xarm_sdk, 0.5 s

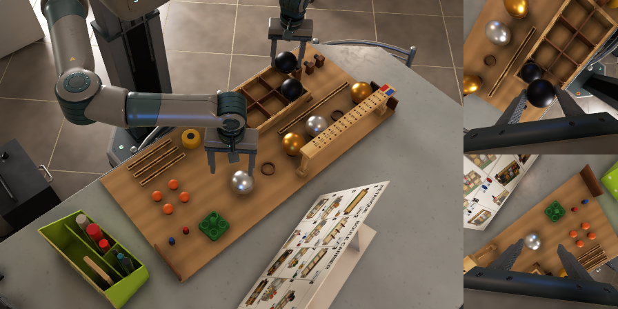R 713 -182 1073, 1 0 -100, -71 -70 -1, 90. L 511 225 1038, 1 0 -100, -71 -70 0, 72. Base. Camera 1197 -598 2181, -40 34 -85, 65 76 0
right.set_servo_cartesian([713.1, -181.9, 1073.0, -179.6, -0.4, -45.5])
right.set_gripper_position(599)
left.set_servo_cartesian([510.6, 225.2, 1038.2, -179.7, -0.1, -45.3])
left.set_gripper_position(480)
base.move(0.0, 0.0, 0.0)

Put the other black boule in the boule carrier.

right.set_servo_cartesian([713.2, -181.9, 1072.7, -179.6, -0.4, -45.5])
left.set_servo_cartesian([478.4, 216.9, 1005.4, -180.0, 0.0, -45.3])
left.set_gripper_position(414)
